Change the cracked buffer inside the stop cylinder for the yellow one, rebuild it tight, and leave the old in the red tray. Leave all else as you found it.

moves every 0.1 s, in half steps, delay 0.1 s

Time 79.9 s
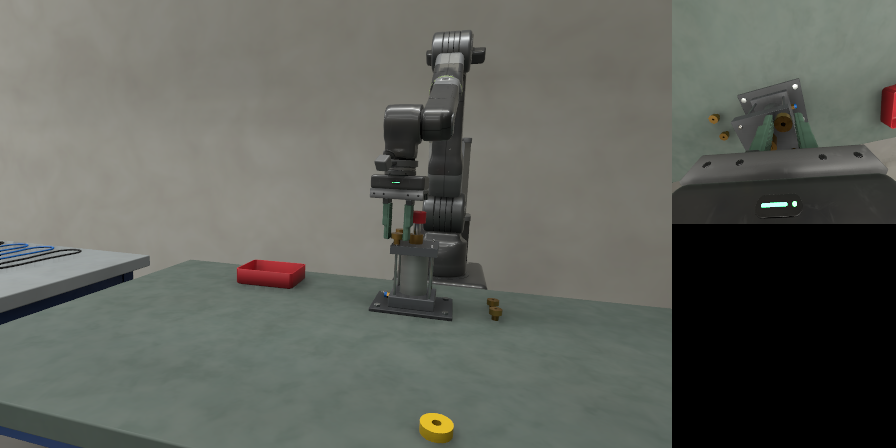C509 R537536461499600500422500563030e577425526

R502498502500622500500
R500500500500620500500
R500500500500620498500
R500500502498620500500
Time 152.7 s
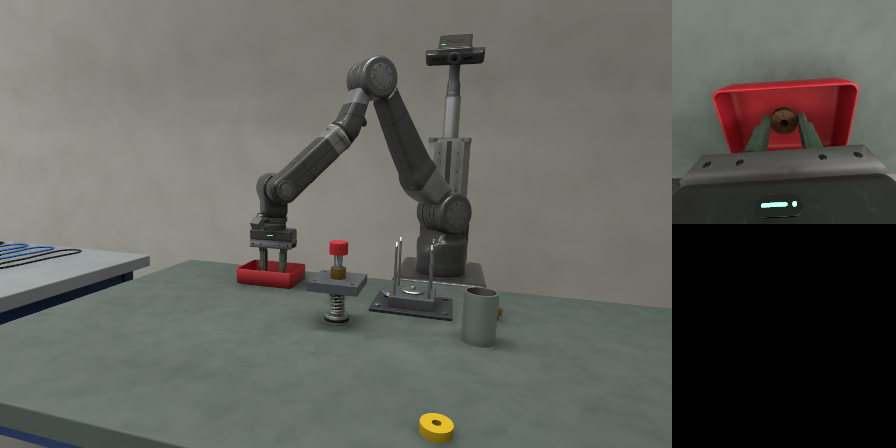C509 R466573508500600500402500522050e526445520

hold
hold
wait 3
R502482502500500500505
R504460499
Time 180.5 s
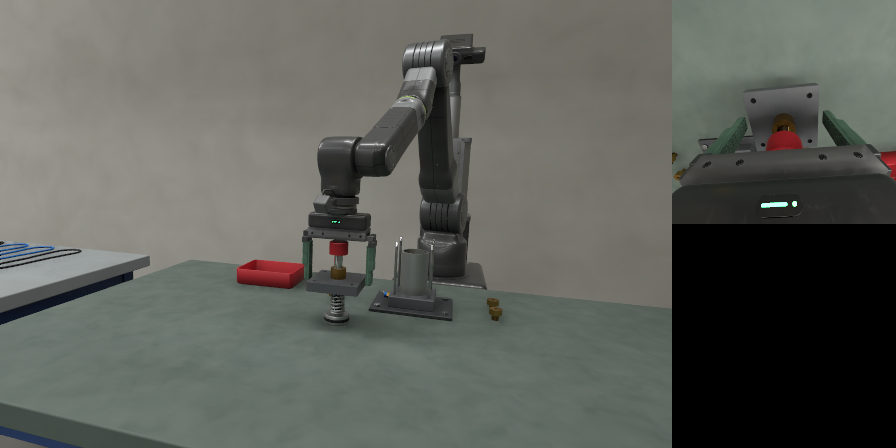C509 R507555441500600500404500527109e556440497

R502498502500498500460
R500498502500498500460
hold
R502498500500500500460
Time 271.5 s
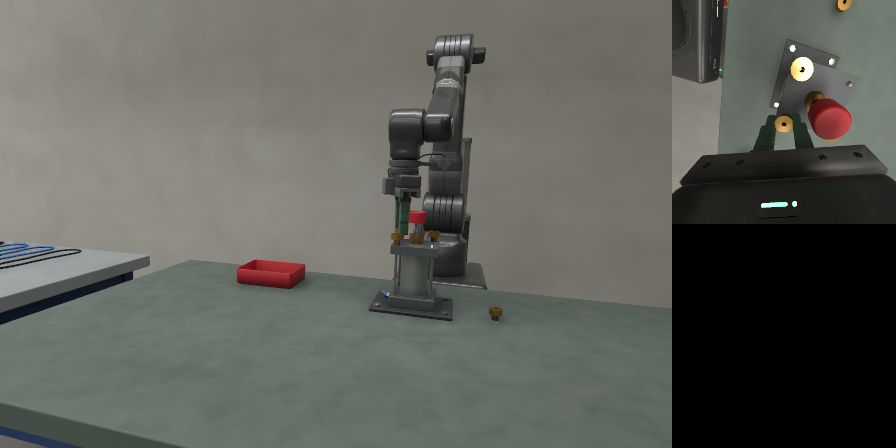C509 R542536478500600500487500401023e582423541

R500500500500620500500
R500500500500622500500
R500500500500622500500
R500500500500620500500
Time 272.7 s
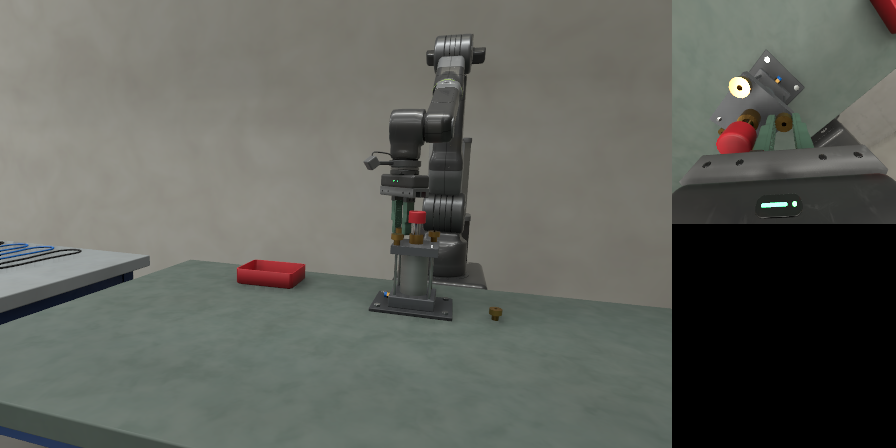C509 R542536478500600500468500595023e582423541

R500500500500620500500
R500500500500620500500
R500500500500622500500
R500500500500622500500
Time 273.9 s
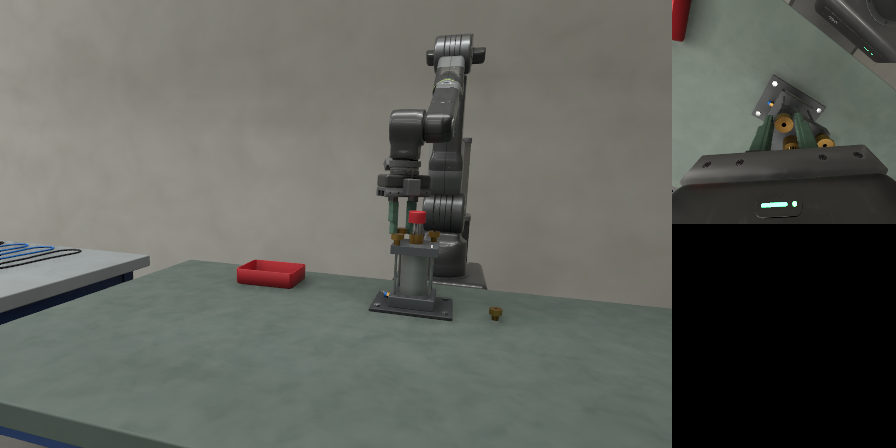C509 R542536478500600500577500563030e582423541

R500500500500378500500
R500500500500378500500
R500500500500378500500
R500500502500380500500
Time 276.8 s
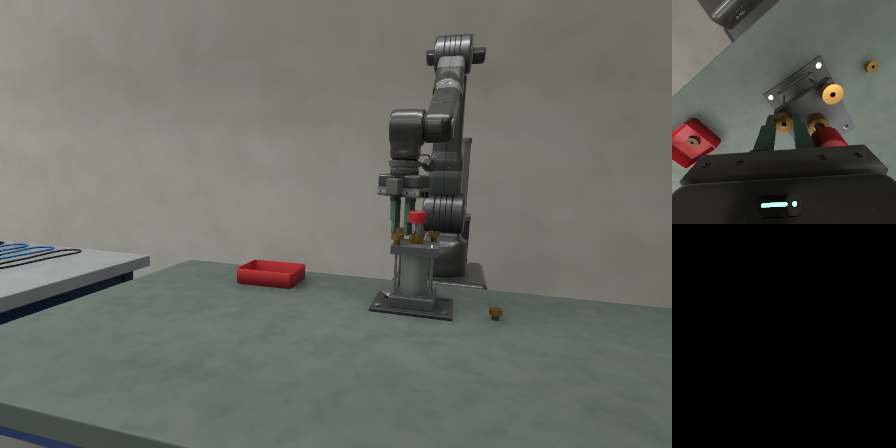C509 R542536478500600500571500430023e582423541

R500500502500600500500
R500500502500620500500
R500500502500620500500
R500500502500620500500
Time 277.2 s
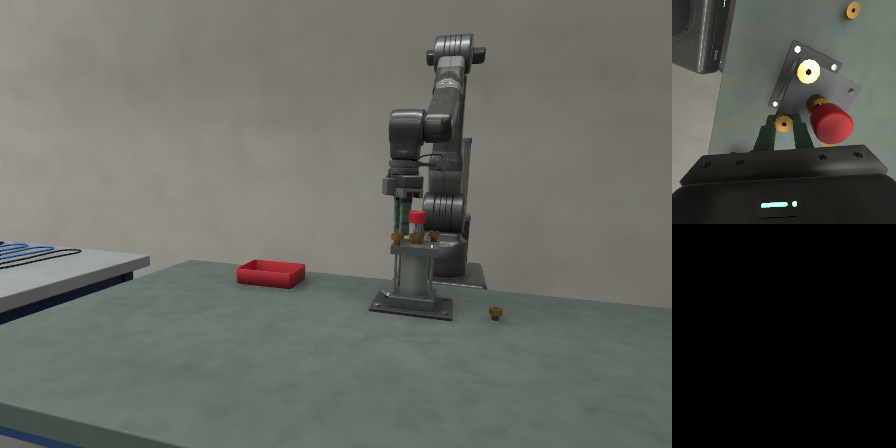C509 R542536478500600500499500400023e582423541

R500500502500622500500
R500500502500622500500
R500500502500620500500
R500500502500620500500
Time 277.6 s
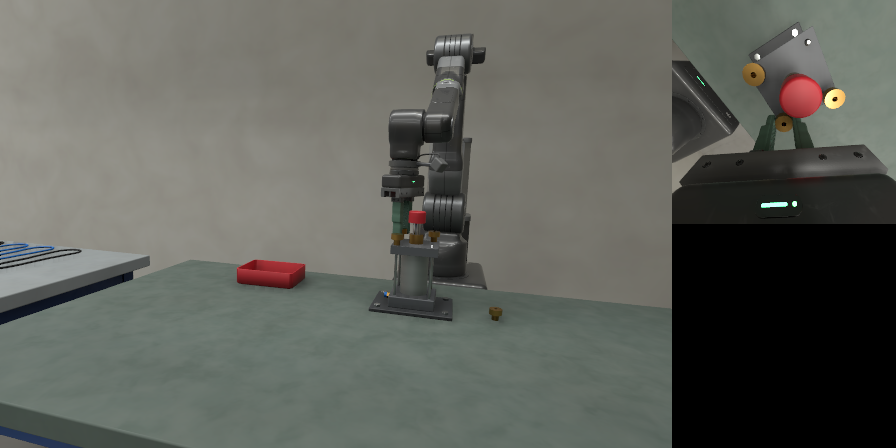C509 R542536478500600500421500439023e582423541

R500500502500622500500
R500500502500622500500
R500500502500620500500
R500500502500620500500
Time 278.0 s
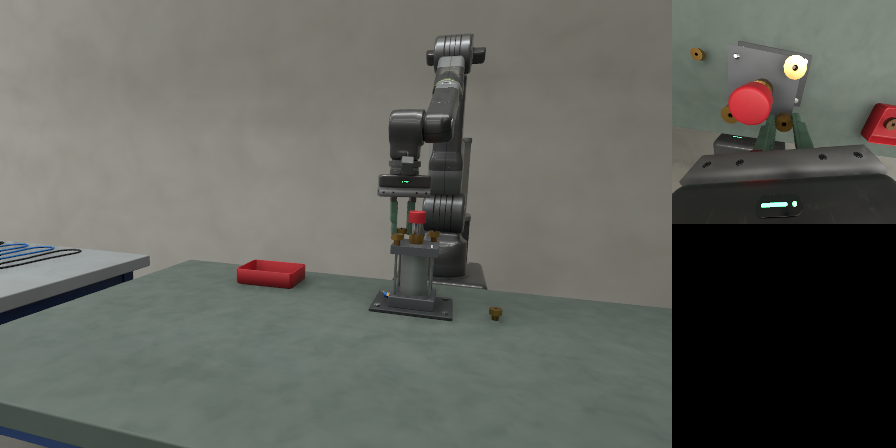C509 R542536478500600500406500534023e582423541

R500500502500622500500
R500500502500622500500
R500500502500620500500
R500500502500620500500
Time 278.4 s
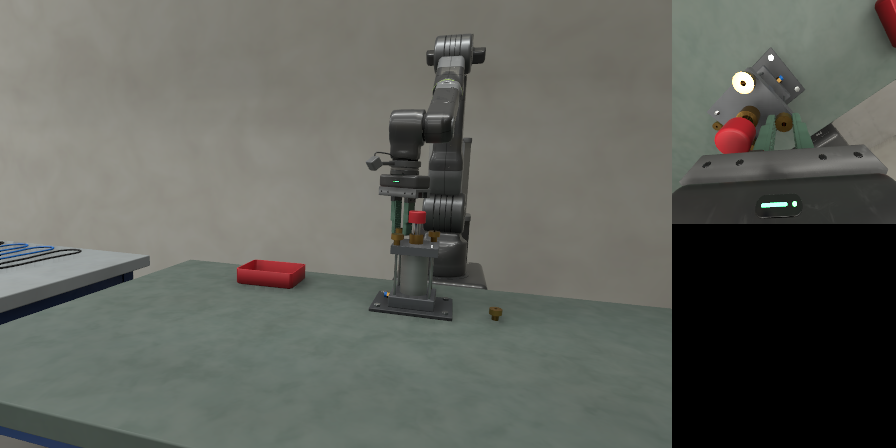C509 R542536478500600500457500590023e582423541

R500500502500620500500
R500500502500622500500
R500500502500622500500
R500500502500620500500
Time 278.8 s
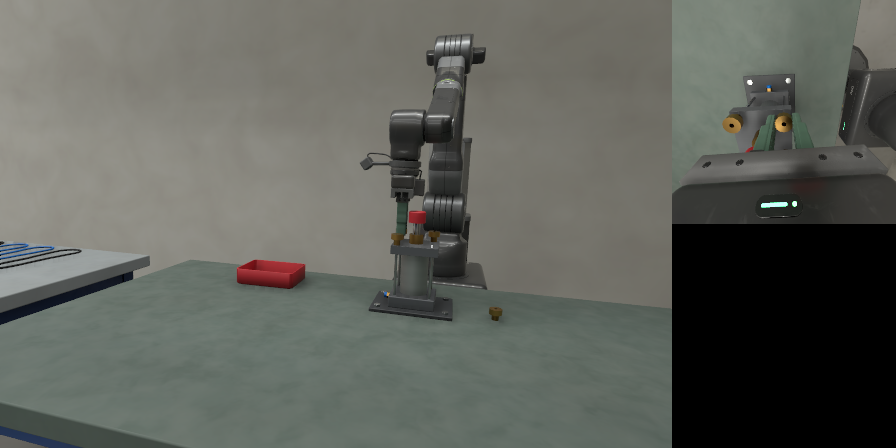C509 R542536478500600500544500590023e582423541

R500500502500620500500
R500500502500622500500
R500500502500614500510
R500500502500572500507
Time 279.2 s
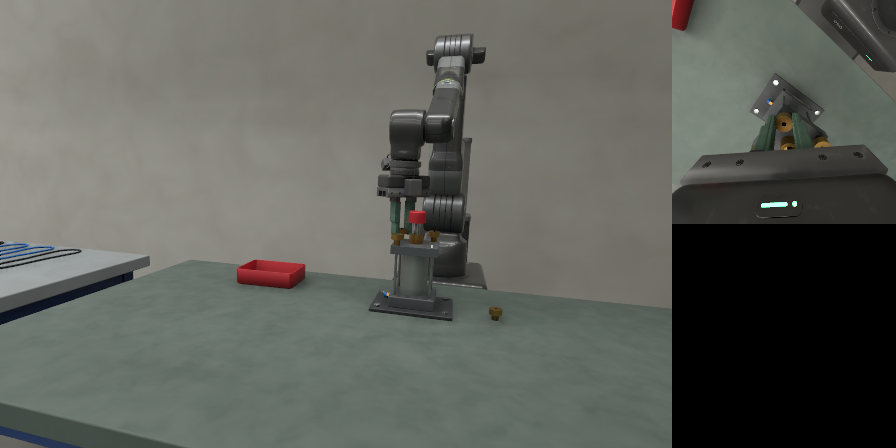C509 R542536478500600500597500524023e582423541

R500500502500520500500
R500500502500456500500
R500500502500406500500
R500500500500384500500
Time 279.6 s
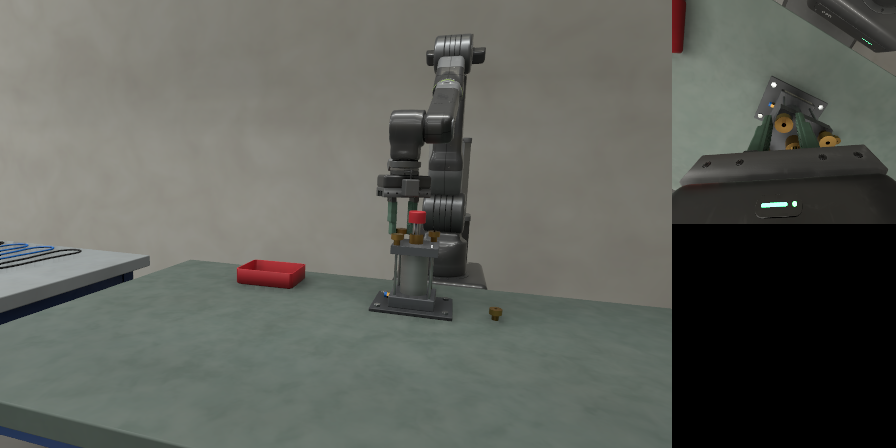C509 R542537478500600500589500545030e582423541

R500500500500380500500
R500500500500378500500
R500500500500378500500
R500500500500380500500
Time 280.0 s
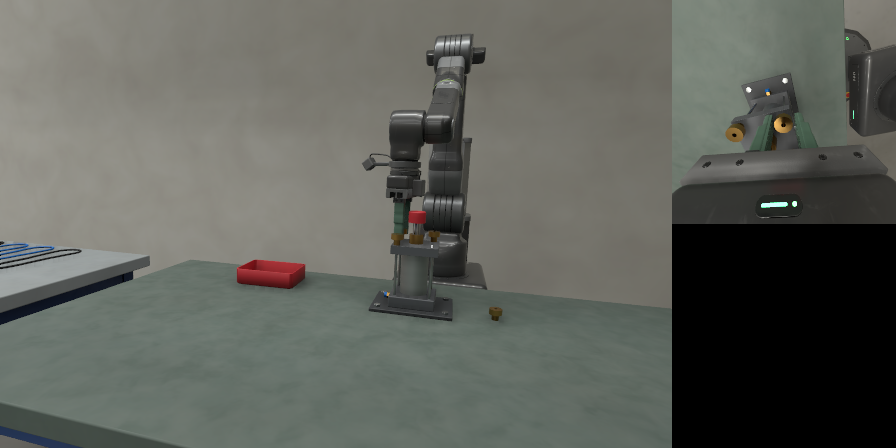C509 R542537478500600500510500600030e582423541

R500500500500380500500
R500498502500380500500
R502498502500378500500
R502500500500378500500
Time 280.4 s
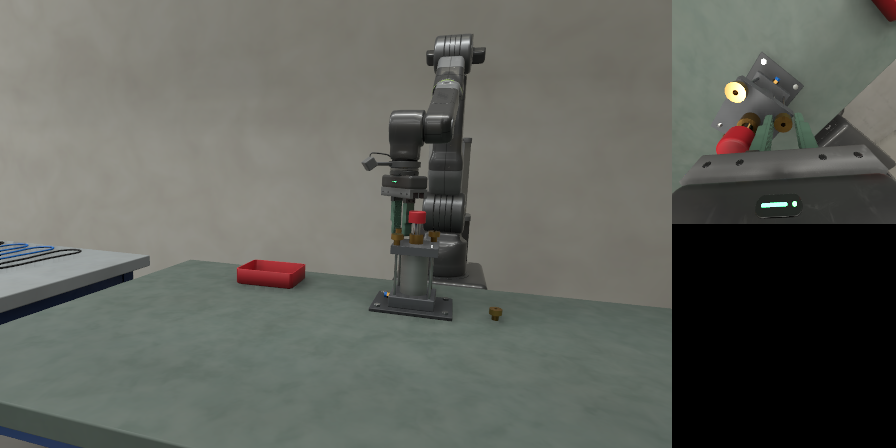C509 R542536478500600500437500577030e582423541

R500500500500380500500
R500500500500380500500
R500500500500380500500
R500500500500378500500
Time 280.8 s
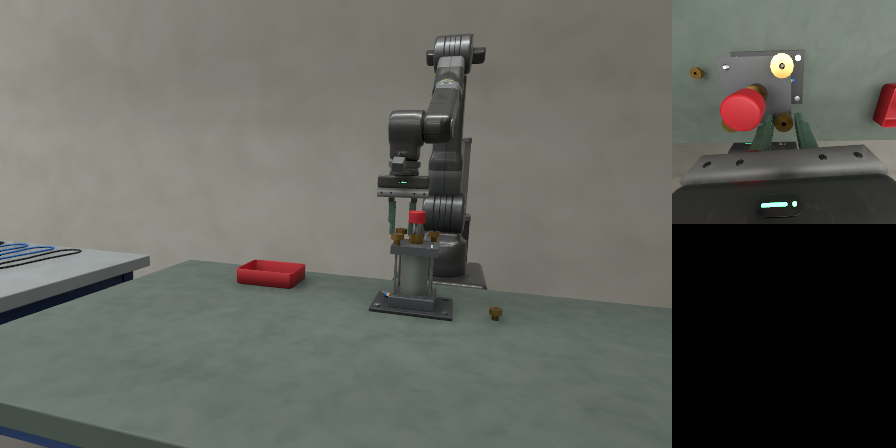C509 R542537478501600500401501488030e582423541

R500500502500378502500
R500498502500380502500
R500498500500380500500
R500500500500380500500
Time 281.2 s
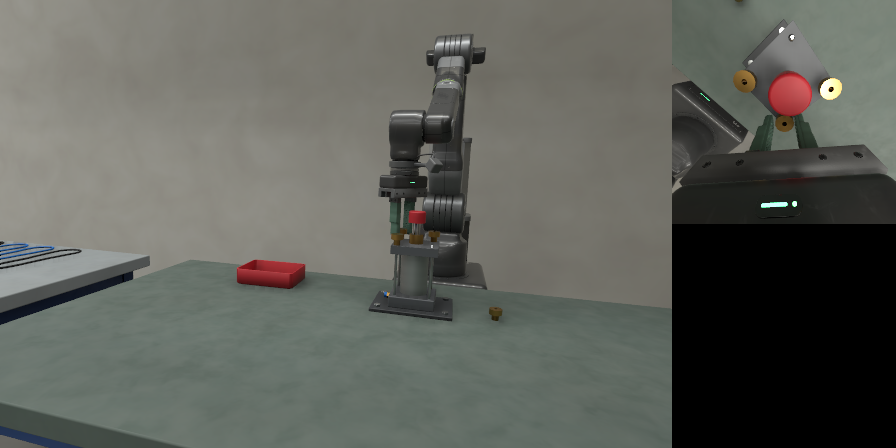C509 R542537478500600500447500415030e582423541

R500500500500380500500
R502500502500378500500
R500500500500378500500
R500500500500380500500
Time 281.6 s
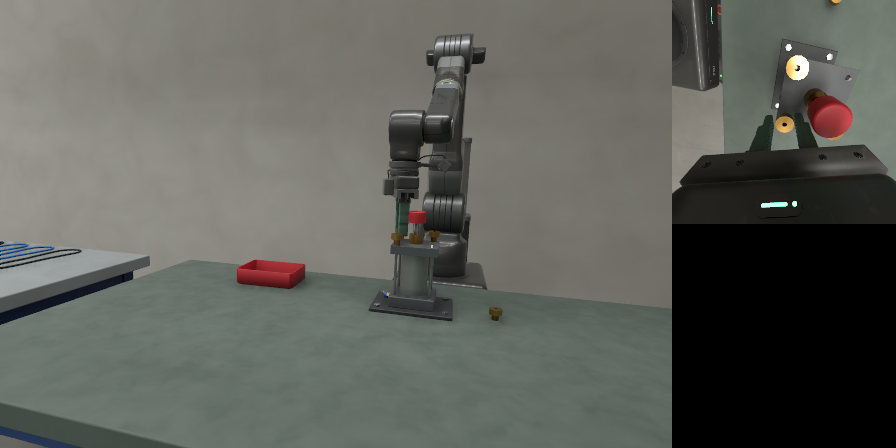C509 R542537478500600500523500403030e582423541

R500500500500388500470
R500498502500428500500
R500498502500470500500
hold
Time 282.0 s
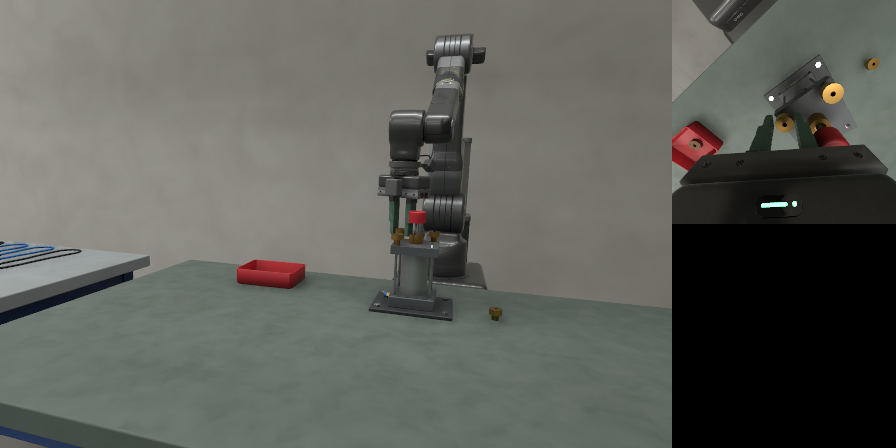C509 R542536478500600500571500429030e582423541

hold
hold
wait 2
R500500502500550500500
R500500502500600500500
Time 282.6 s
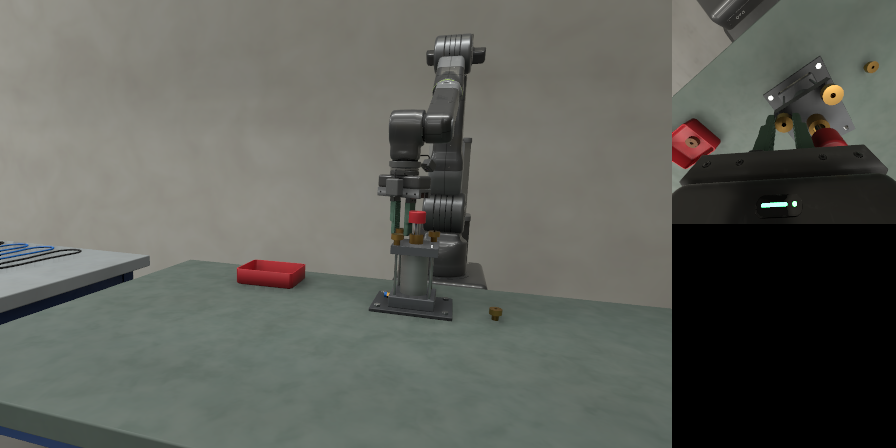C509 R542536478500600500568500427024e582423541

R500500502500620500500
R500500500500622500500
R500500500500622500500
R498500502500620500500
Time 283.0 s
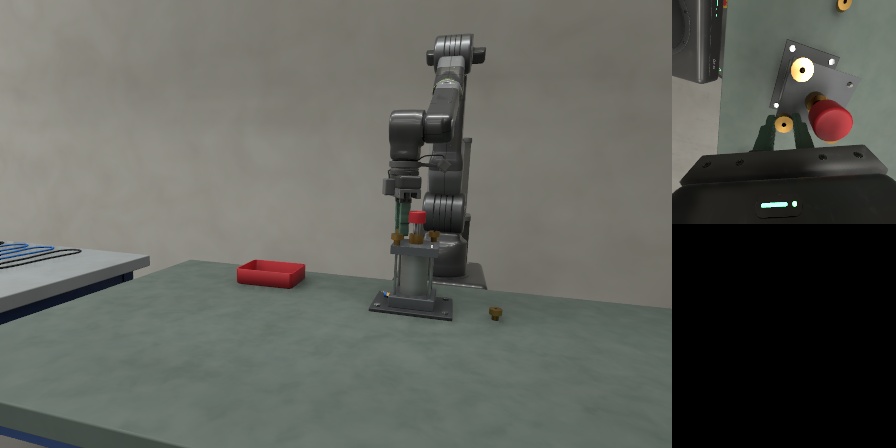C509 R542537478500600500487500401024e582423541

R498500502500620500500
R498500502500622500500
R498500502500622500500
R498500502500620500500
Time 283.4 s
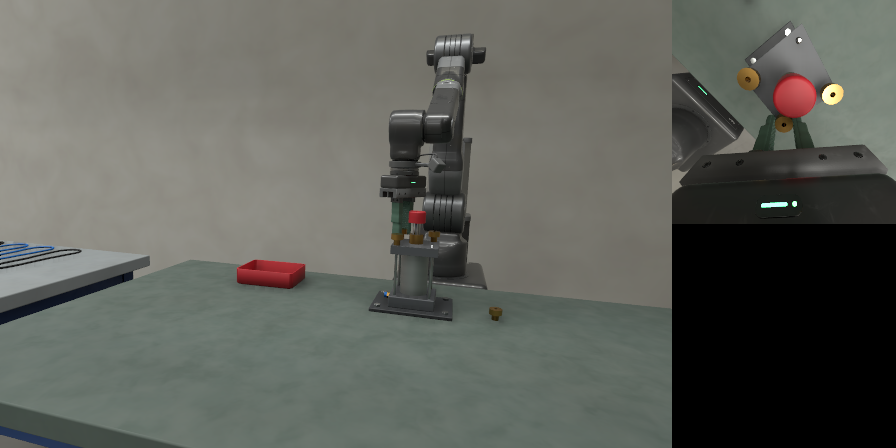C509 R542537478500600500415500448024e582423541

R498500502500620500500
R498500502500622500500
R498500502500622500500
R498500502500620500500
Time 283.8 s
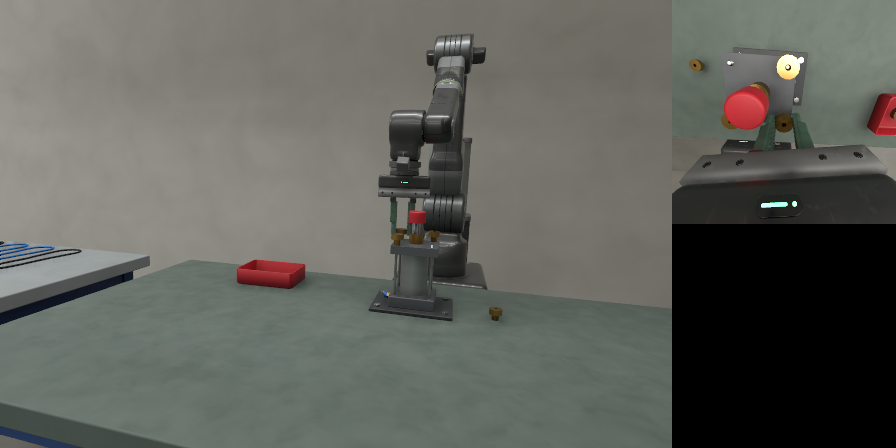C509 R542537478500600500411500545024e582423541

R498500502500620500500
R498500502500622498500
R500500502500622500500
R501500504500620500500
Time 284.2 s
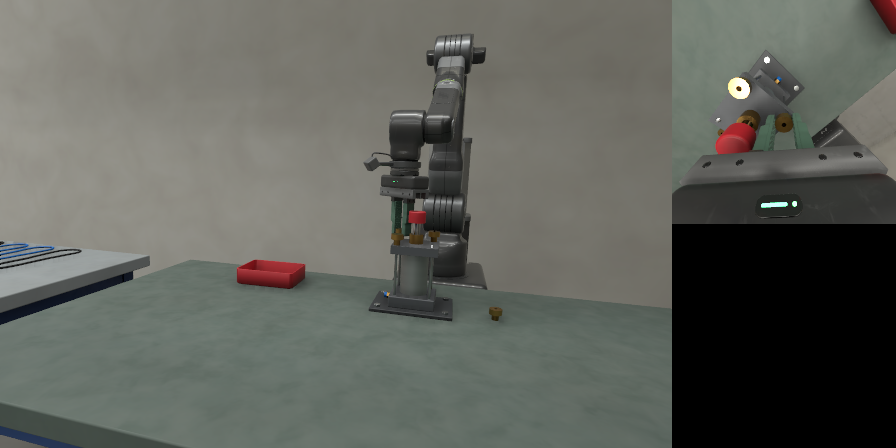C509 R542537478500600500479500598024e582423541

R501500504500620500500
R500500502500622500500
R500500502500622500500
R500502502500620500500
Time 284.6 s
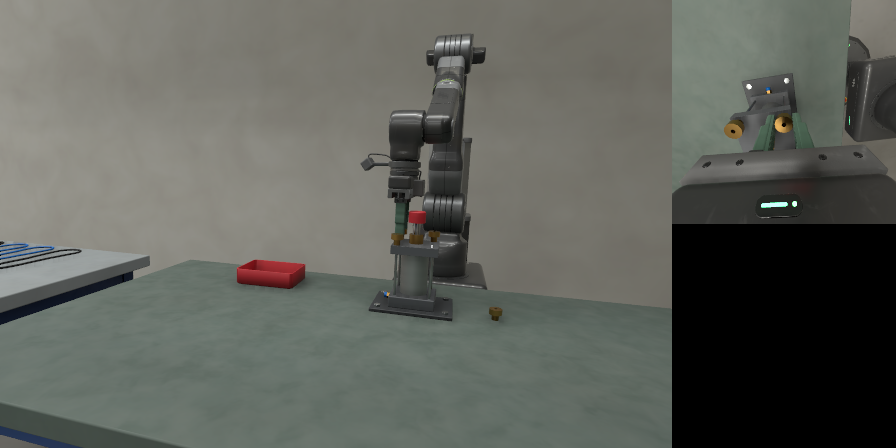C509 R542537478500600500563500578023e582423541

R500502502500620500500
R500502502500614500510
R500502502500574500506
R500500502500520500500
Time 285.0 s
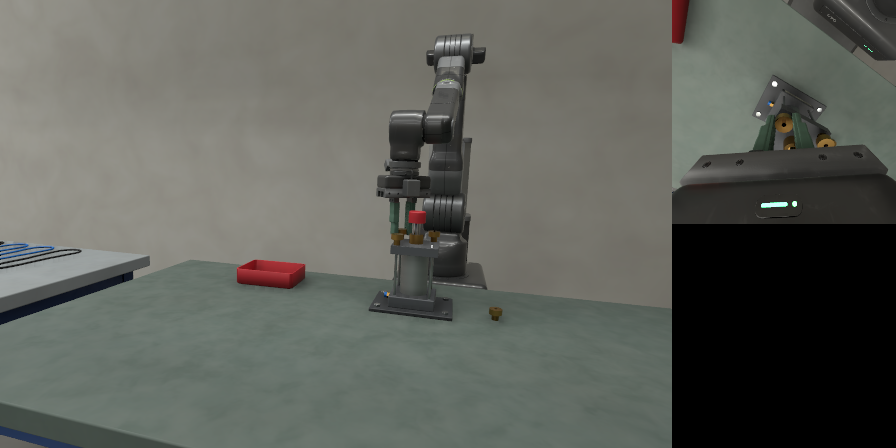C509 R542537478500600500599500517023e582423541

R500500502500456500500
R500500502500406500500
R500500500500384500500
R500500500500380500500
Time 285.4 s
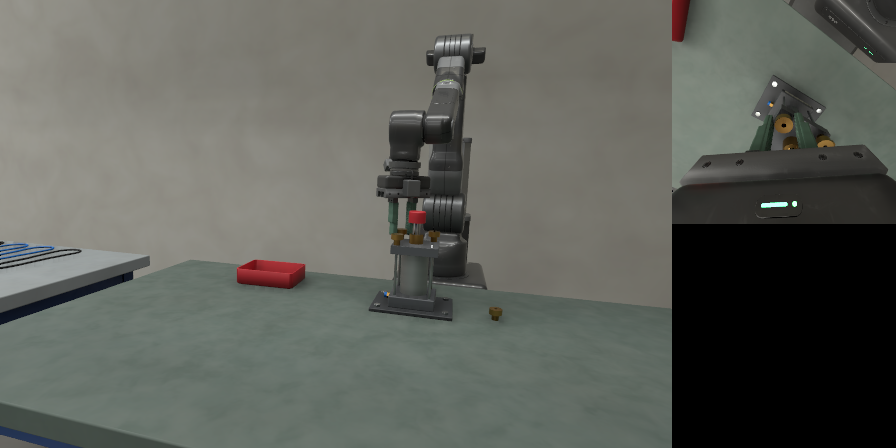C509 R542537478500600500577500563029e582423541

R500500500500378500500
R500500500500378500500
R500500500500380500500
R500500500500380500500
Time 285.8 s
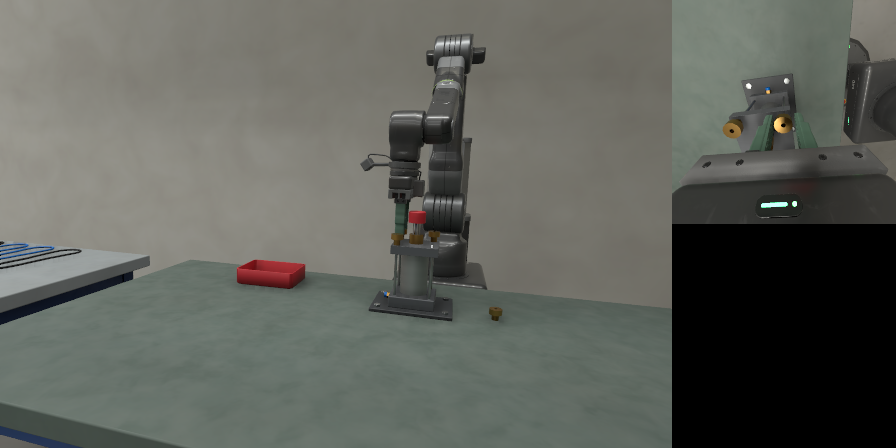C509 R542537478500600500510500600029e582423541

R500500500500378500500
R500500500500378500500
R500498500500380500500
R500498502500380500500
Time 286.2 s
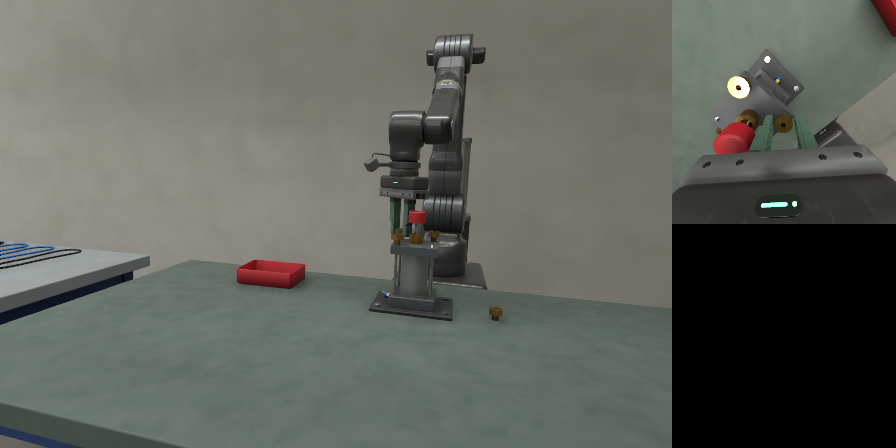C509 R542537478500600500428500570029e582423541

R500500502500380500500
R502500500500378500500
R502500500500378500500
R500500500500380500500
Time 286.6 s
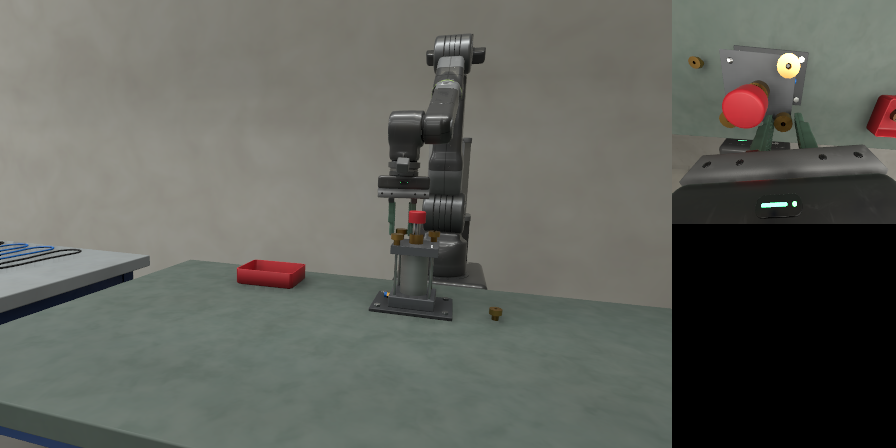C509 R542537478500600500401500487029e582423541

R500500502500380500500
R500498500500380500500
R500498500500378500500
R500500500500378500500
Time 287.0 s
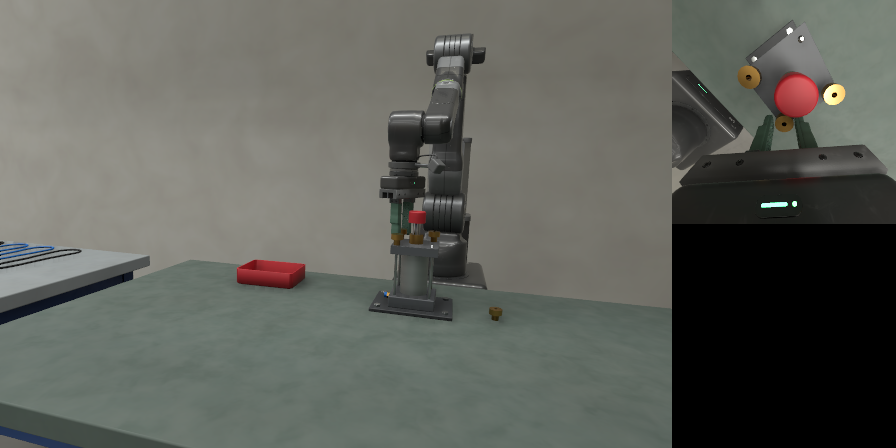C509 R542537478501600500457501410029e582423540

R500500502500380500500
R500500502498380500500
R500500500498380500500
R500500500500386500470
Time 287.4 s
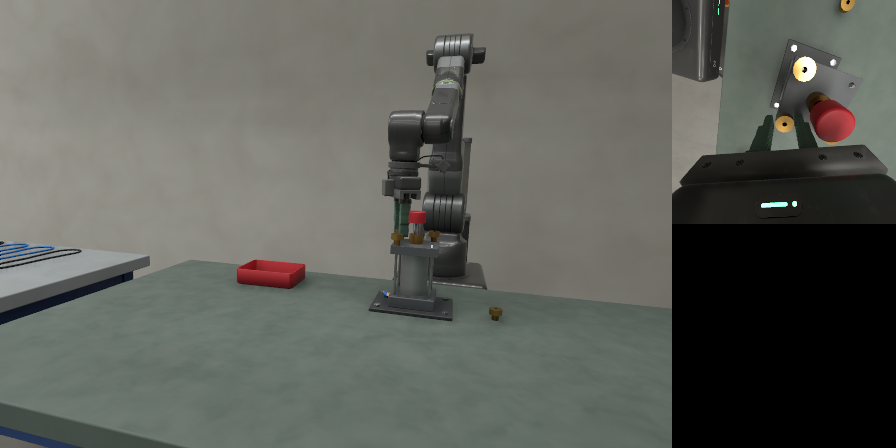C509 R542537478500600500534500406029e582423541

R500500500500426500500
R502498500500472500500
R502498502
hold
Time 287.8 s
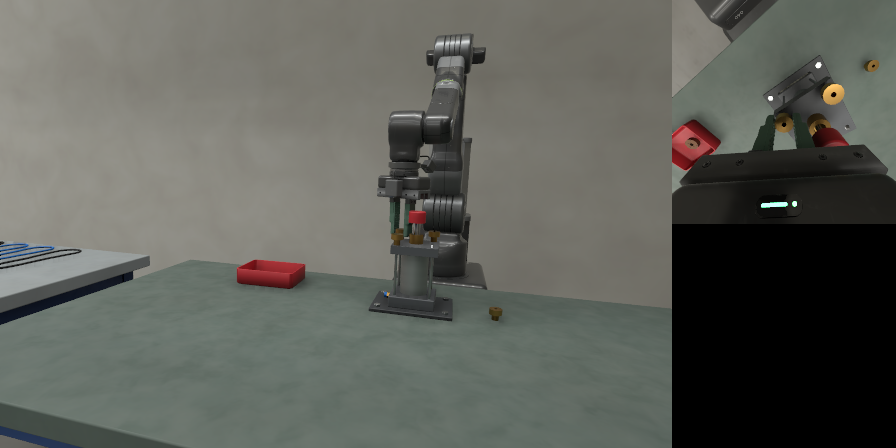C509 R542537478500600500571500429024e582423540

hold
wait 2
R500498502500546500500
R500498502500592500500
R500498502500612500500
